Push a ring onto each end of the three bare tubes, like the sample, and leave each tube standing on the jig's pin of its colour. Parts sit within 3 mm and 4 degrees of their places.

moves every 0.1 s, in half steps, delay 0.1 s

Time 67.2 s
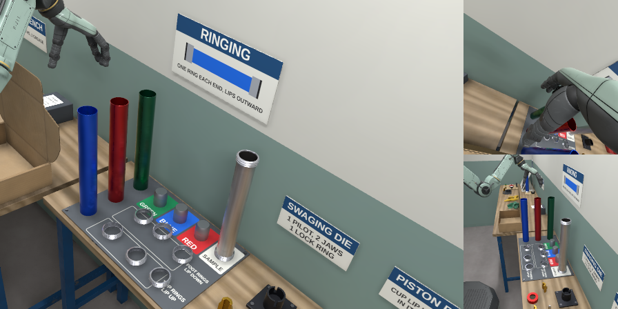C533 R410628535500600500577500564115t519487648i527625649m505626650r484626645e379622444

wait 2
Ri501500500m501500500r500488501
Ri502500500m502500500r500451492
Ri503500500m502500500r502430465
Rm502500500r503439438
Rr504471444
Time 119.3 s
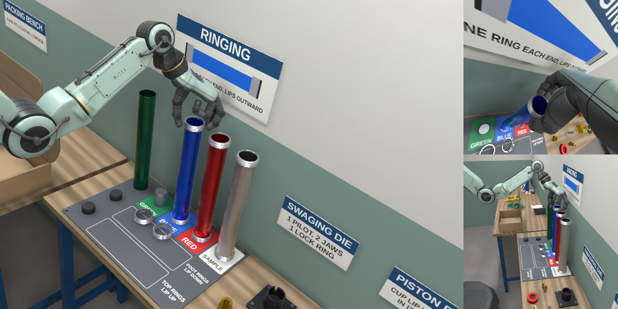C533 R499641495500600500597500523062t519516649i531597650m508597650r487552568e416620427

R493462503503500499500t500501500r500499507
R479466515508500495500r500499506
R459480529514502490500r500498505
R438486544519504484500
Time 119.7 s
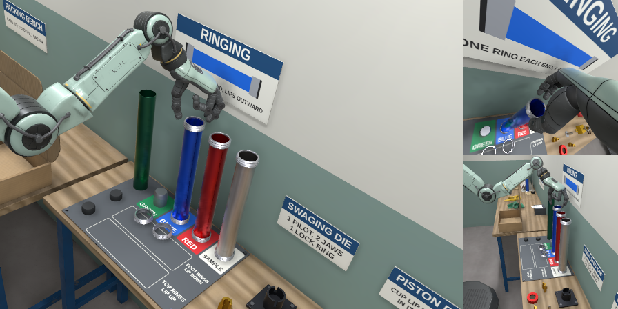C533 R497635496502600503597497523060t519517649i531596650m508596650r487549577e416620428

R422486553523506481500
R423488556525508482500
R430490553521508485500
R443494547509510494500
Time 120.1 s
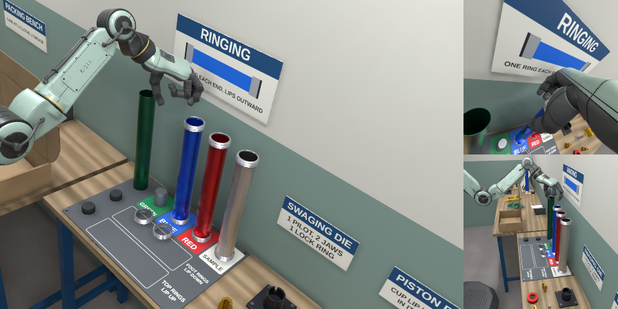C533 R482631508516597519597481517060t519517649i531596650m508596650r487548579e403627427

R450500547496512502500
R444502560483512504500
R436502569475512503500
R443498559476510501500
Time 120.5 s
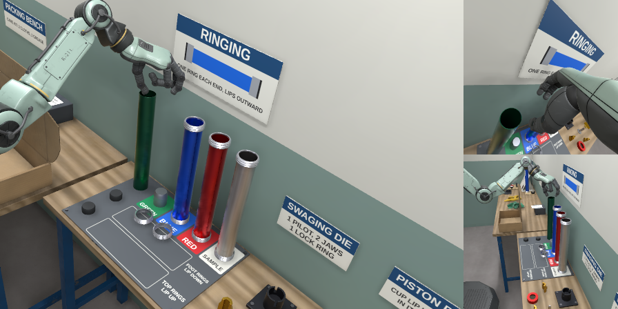C533 R469631519519597516597479509060t519517649i531596650m508596650r487548579e396624436

R459498540481506500500
R480498518490502501500
R496498502
hold
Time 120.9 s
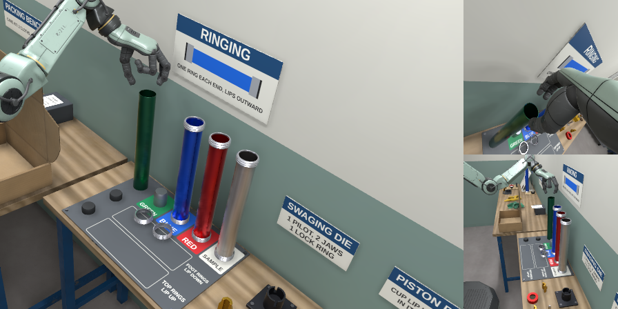C533 R460631528519598501598481506060t519517649i531596650m508596650r487548579e393616447

hold
R503510502500500507500
R508522503499500513500
R512528500498500518500
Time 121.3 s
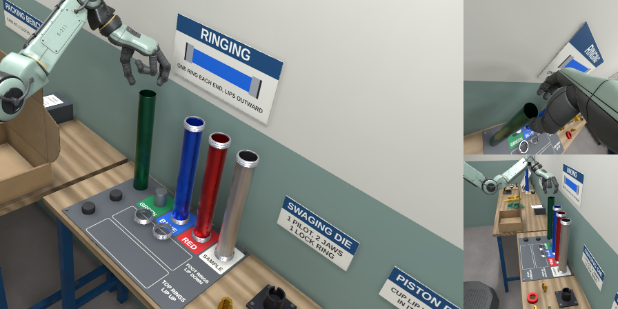C533 R460631528517599501598483506060t519517649i531596650m508596650r487548579e394615448

R513532498500500519500
R511538497499500516500
R506542499500500512500
R502540501500500507500
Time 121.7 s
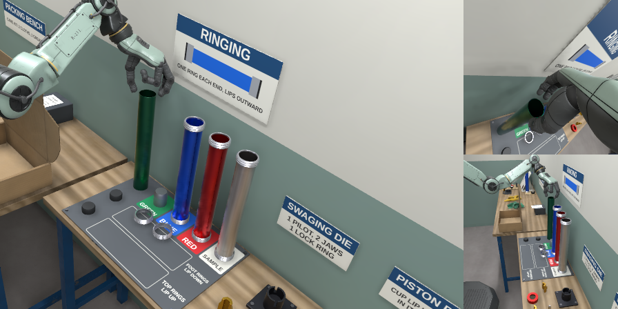C533 R462639528504600500600496506060t519517649i531596650m508596650r487548579e398613448

R502534501
R500520500
hold
hold
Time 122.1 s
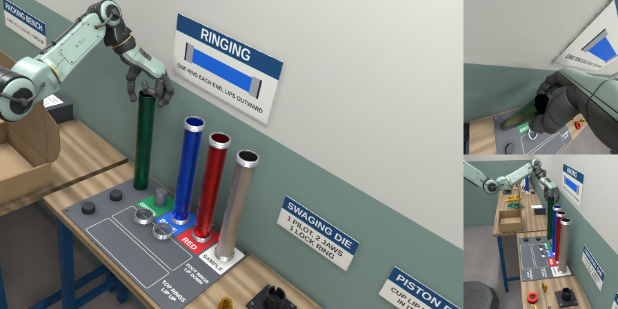C533 R462646528500600500600500506060t519517649i531596650m508596650r487548579e399614447

hold
R500500500
hold
Rt500503500i500496500m500497500
Rt500507500i500493500m500493500
Rt500510500i500490500m500490500
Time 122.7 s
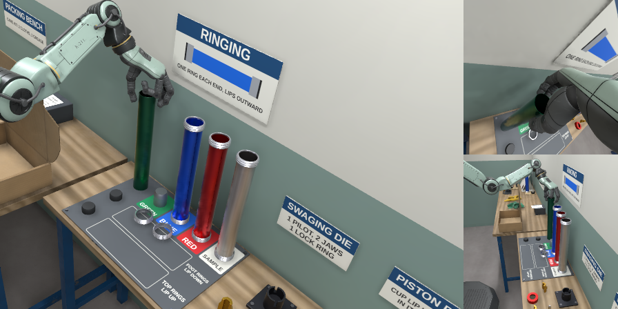C533 R462646528501600500600499506057t519518649i531594650m508594650r487548579e399614447

Rt500511500i500489500m500489500
Rt500502500i499499500m500499500
Rt501514497i499495499m500496498r500501498
R500500500499500502500t502527493i498490497m500491496r500500496
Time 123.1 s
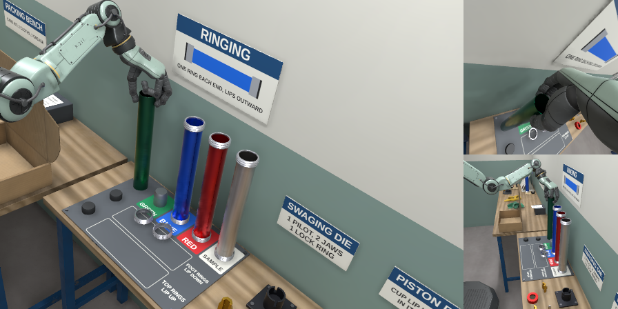C533 R462646528501600500600499506046t519523649i531588650m508588650r487548579e399614447

Rt503531491i498485496m500486495
R500486500i498484496r500500497
R500464500t503531491i498481496m499483495r500500497
R499454490501500498500r500500497
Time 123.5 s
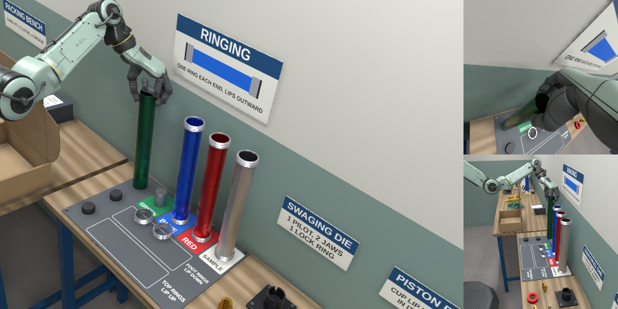C533 R462644528500600500600500506042t520526648i531588650m508588649r487549575e399614447

R496458472501498498500r500501497
R493470446500498496500r500501497
R492476422501498494500
R488484406500498493500r500501497
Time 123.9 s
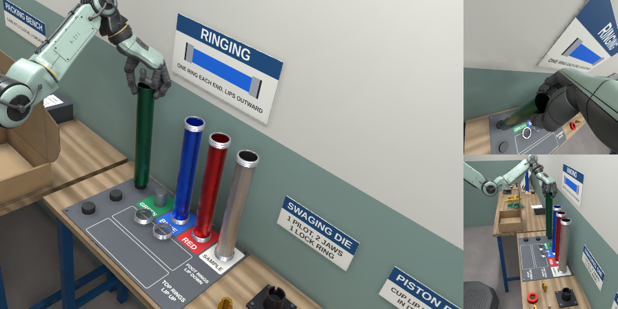C533 R461636520503600501600497508042t520526648i531587650m507586649r487549571e398617444

R489486397499498490500
R490488395501498487500
R491492393501496484500t502532491m501485495r500501498
R497498395501494479500
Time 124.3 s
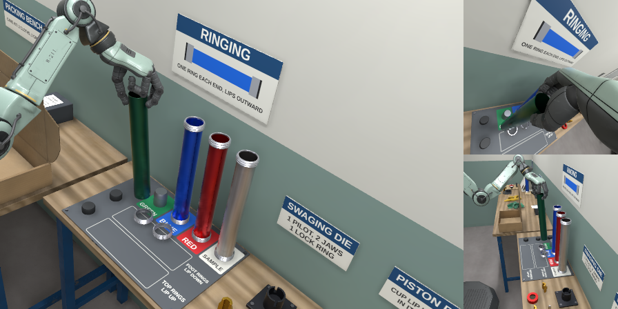C533 R459633497512599503599488510042t520526648i531587650m507586649r487550569e393630429

R508502397501494475500
R512502409500496474500
R516500432499496478500
R513498461500498486500t502531491i498483496r500501500
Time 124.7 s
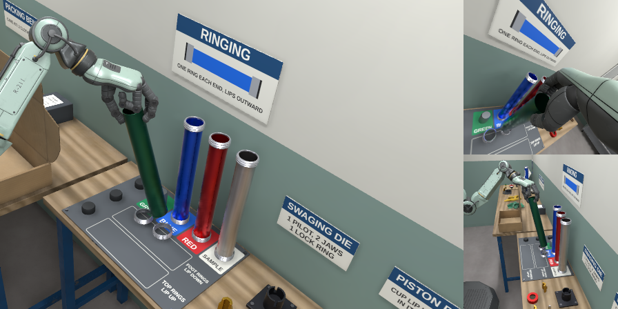C533 R461633476529595505594470514042t519526648i531587650m508587649r487551567e385641408

R505500484500500493500
R501500498
hold
hold
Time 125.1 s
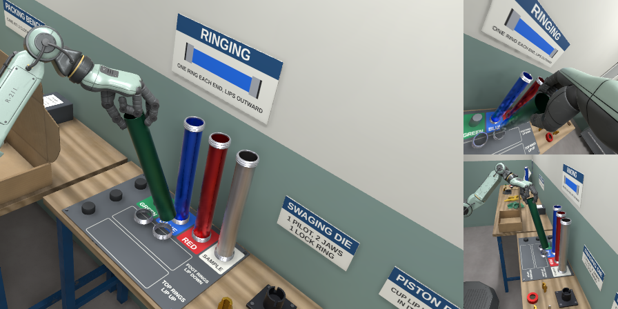C533 R463633473534594505593466515042t519526648i532587650m508587649r487552567e383643402

R501520498
R501540498t502530492m500486496
R498546499
R498540499
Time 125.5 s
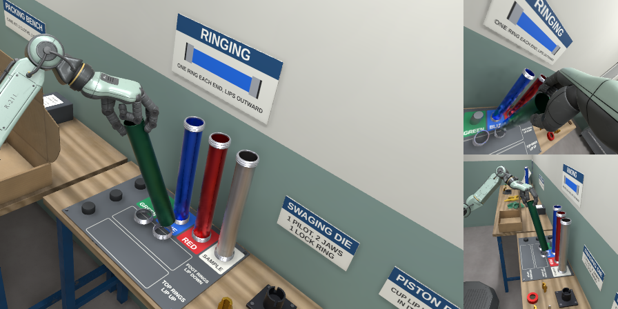C533 R463639473533594505593466514042t519526648i532587650m508587650r487552567e381644400

R494530499
R489518498
R488508497
R491502499501500503500
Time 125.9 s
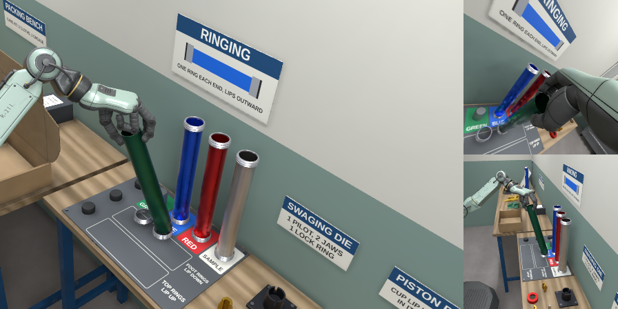C533 R461645472534594505593466514042t519526648i532587650m508587650r487552567e379645396

R512494503499500509500t503529492i497484496
R541488506498500515500
R560488509496500521500
R569490510497500524500
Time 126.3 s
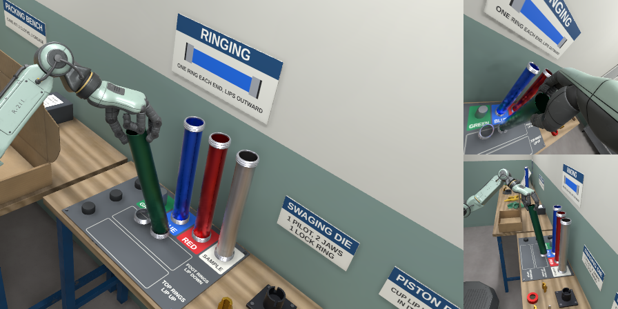C533 R466644473525597504596475515042t519526648i531587650m508587650r487552567e382644400

R569490510497500524500
R563492508496500521500
R550496507497500517500
R538498507498500511500
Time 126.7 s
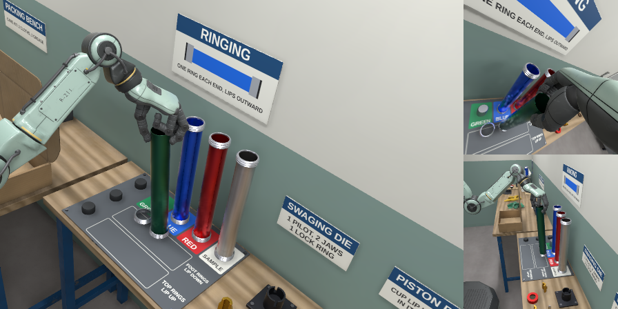C533 R480643475507600501599493515042t519526648i531587650m508587650r487552567e398637412

R528500503499500509500
R522502502500500507500
R513500501
hold
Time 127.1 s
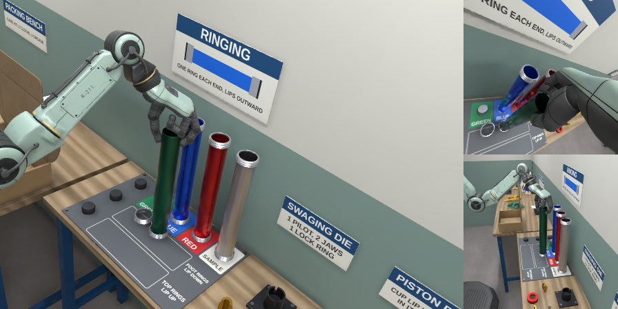C533 R486644476500600500599500515042t519526648i531587650m508587650r487552567e405633415

hold
Rt504530492i498483496
hold
hold
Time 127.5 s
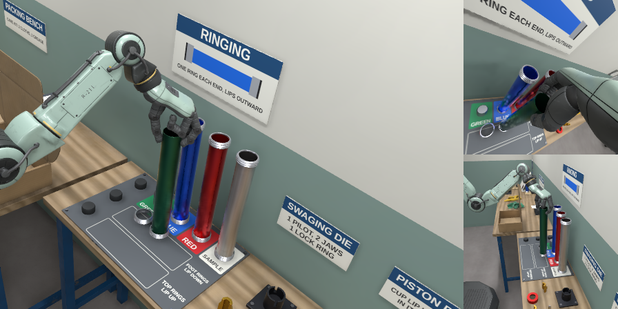C533 R486644476500600500599500515042t519526648i531587650m508587650r487552567e406632415

R500506500
R500512500
R500512500
R500506500
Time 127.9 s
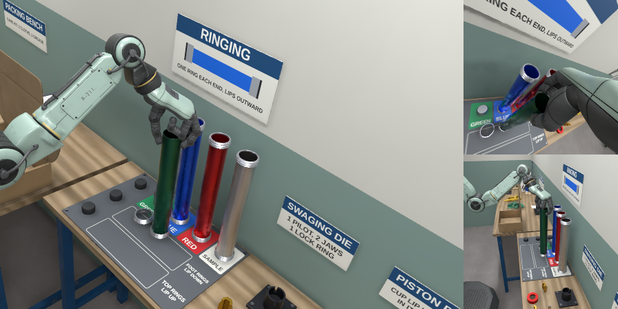C533 R486645476500600500599500515042t520526648i532587650m508587650r487552567e405633415

R498494499
R500478500
R501456503
R496442507
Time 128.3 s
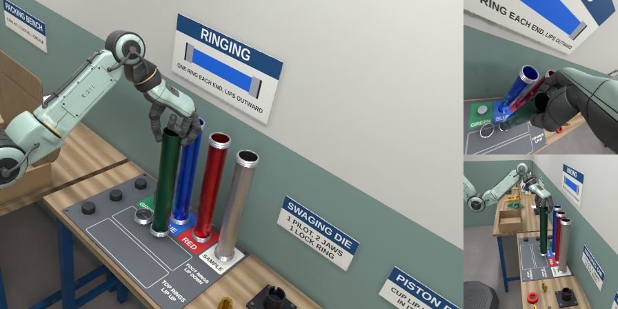C533 R486642476500600500599500515042t520526648i532587650m508587650r487552567e406632415

R480444528
R470452552
R469468577
R474484595
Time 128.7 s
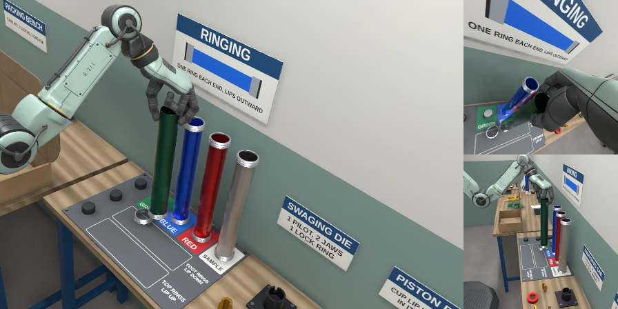C533 R482631484501600500599499515042t520526648i532587650m508587650r487552567e408628423

R491492598
R507494591
R512494571
R513494548
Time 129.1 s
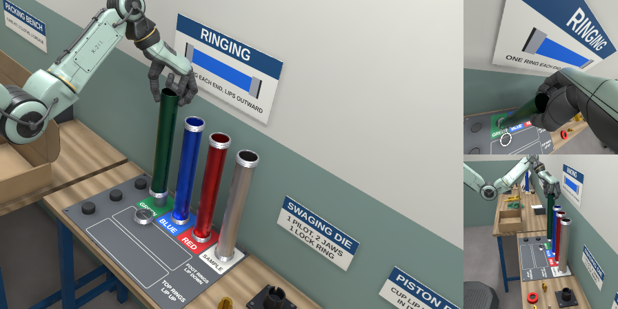C533 R480630505500600499599500515042t520526648i532587650m508587650r487552567e409619436

R507496523
hold
hold
hold
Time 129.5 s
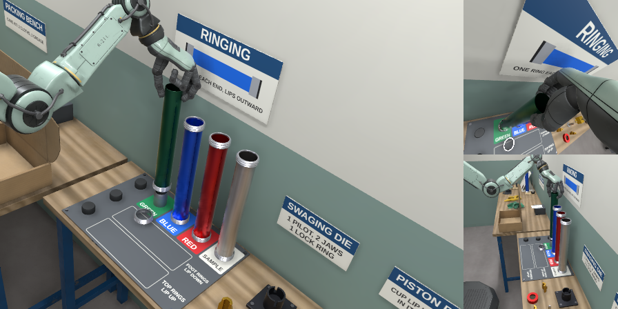C533 R482629510500600500599500515042t520526648i532587650m508587650r487552567e410615440

hold
R500498500
hold
R500496500
hold
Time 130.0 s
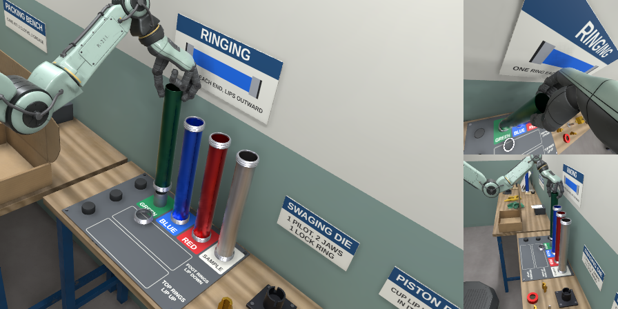C533 R482629510500600500599500515042t520526648i532587650m508587650r487552567e410615439

hold
hold
R499510494
R499522490499500502500
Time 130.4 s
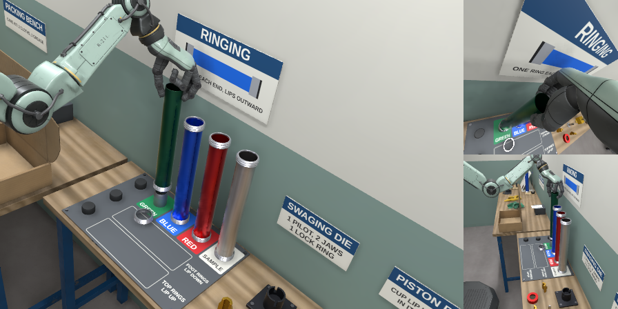C533 R482629510500600500599500515042t520526648i532587650m508587650r487552567e410615440

R500524493
R502516497
R501508498
hold
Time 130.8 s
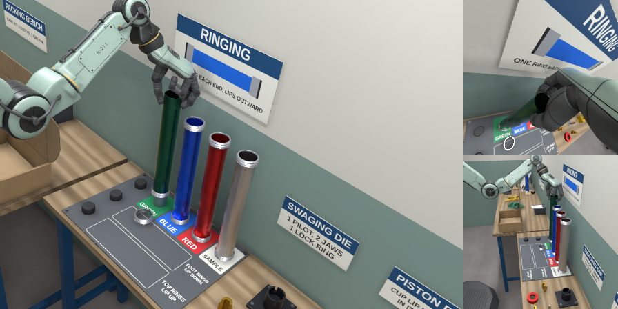C533 R482634509499600499599501515042t520526648i532587650m508587650r487552567e410617438

hold
hold
R499512502t502529492
R498528503
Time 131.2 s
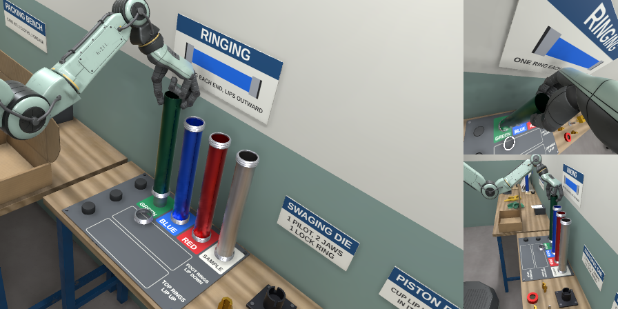C533 R482635509500600500599500515042t520526648i532587650m508587650r487552567e410617437

R495536504
R496536507
R498530503
R498524499
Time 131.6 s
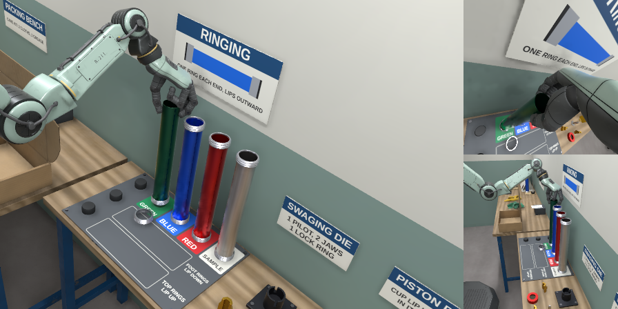C533 R481643510500600499599500515042t520526648i532587650m508587650r487552567e408619436

R498514499
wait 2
R500500500t502522495i498488498m500489497
Rt500508499i499496499m500496499
Rt500499500i500501500m500501500
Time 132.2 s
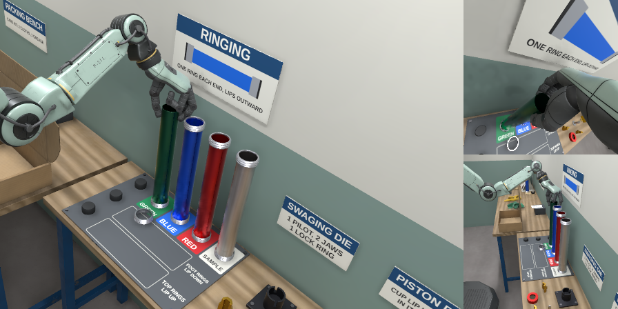C533 R481645510500600500599500515043t520525649i532587650m508587650r487552567e407620435

hold
Ri500501500m500501500
Rt500500499i500501500m500501500
Rt500498500i500503500m500503500
Rt500493500i500507500m500507500r500498503
Rt500492500i499507500m500508500r500497507
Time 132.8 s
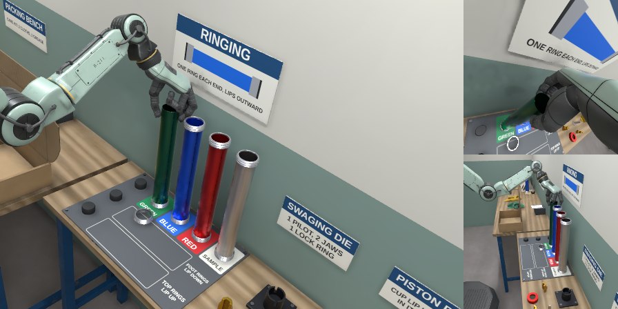C533 R481645510500600500599500515048t520523648i532590650m508589650r487552567e407620435

Rt500495500i499504500m500504500r500497509
Rr500498508
Rr500499505
R500496500t500501500r500500503
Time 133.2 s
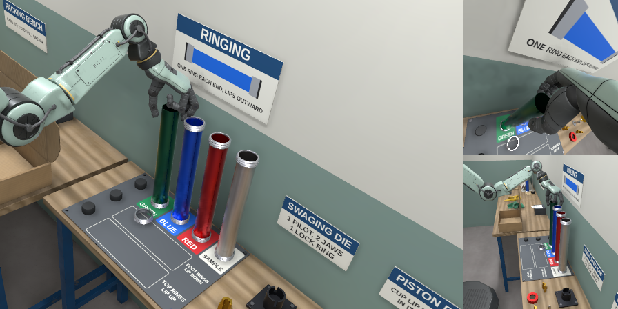C533 R481645510500600500599501515061t519516648i531596650m508596650r487548576e407620435

R500476500
R498458499r500500501
R494454491504502498500r500500501
R488462481506504494500
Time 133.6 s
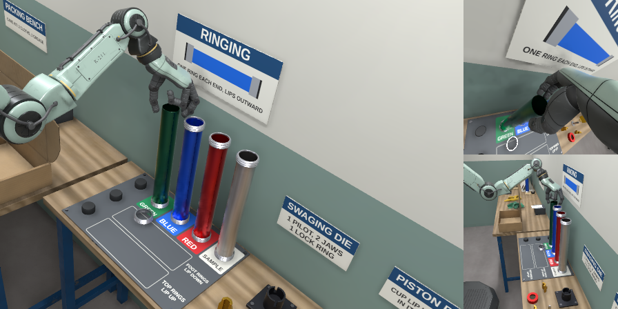C533 R481640510500600500599500515060t520516648i531596650m508596650r487548579e408619436

R479478461511506490500
R469492443516508486500
R465506431519512484500
R465522431522514483500
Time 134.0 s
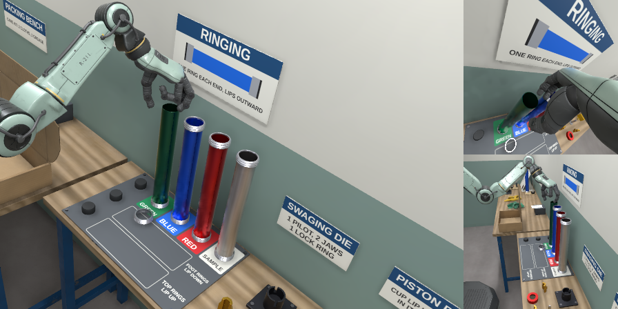C533 R477635502508599508599492510060t520517648i531596650m508596650r487548580e403626429

R470552446520516487500
R477582465517516492500
R485600482512514496500
R493606493508512498500
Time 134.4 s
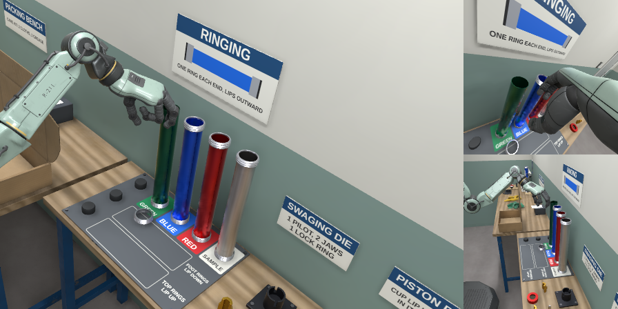C533 R471645491520596522598481497060t520517648i531596650m508596650r487548580e390639412

R497606501503512499500
R499604502499512502500
R498602503496512502500
R497604505492512502500
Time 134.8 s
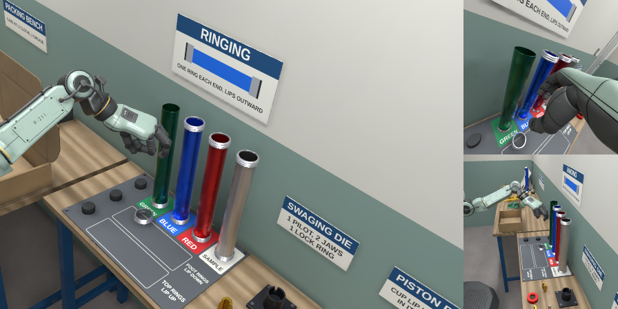C533 R470668490522595523597480487060t520517648i531596650m508596650r487548580e385642405

R497604505486512503500
R496600502483514504500
R496586502482512503500
R496572502482510503500
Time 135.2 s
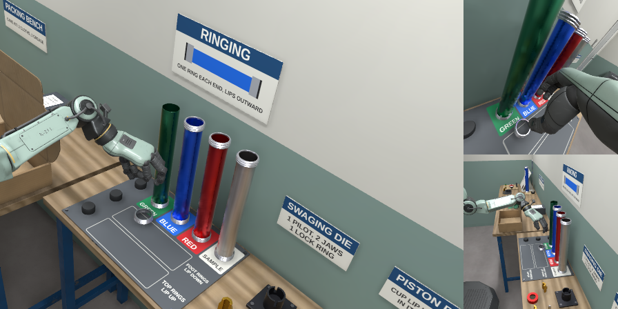C533 R469692491522597512596481479060t520517648i531596650m508596650r487548580e386640411

R496564502483510504500
R496556502486510503500
R497542501487508502500
R498520499
